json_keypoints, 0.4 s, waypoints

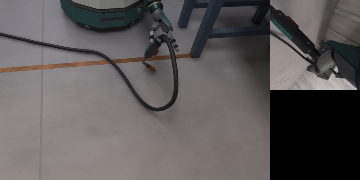R 732 109 354, 83 -44 -36, 34 89 -31, 54, tips 15 16 124, 25 136 105, 5 35 106. Base. Camera 1438 -229 1102, -54 21 -81, 22 97 10
{"arm": {"points": [633.0, 161.9, 397.2, 719.4, 76.3, 366.0, 744.5, 142.5, 342.8], "thumb": [15.2, 16.0, 124.3], "index": [25.1, 135.7, 105.3], "middle": [5.2, 35.1, 106.3]}, "base": [0.0, 0.0, 0.000]}

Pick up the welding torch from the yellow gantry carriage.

{"arm": {"points": [621.4, 167.7, 395.3, 708.4, 82.9, 363.7, 732.9, 148.6, 340.8], "thumb": [15.2, 15.9, 124.3], "index": [25.0, 135.9, 105.2], "middle": [5.2, 32.9, 104.4]}, "base": [-0.2, 0.0, 0.000]}
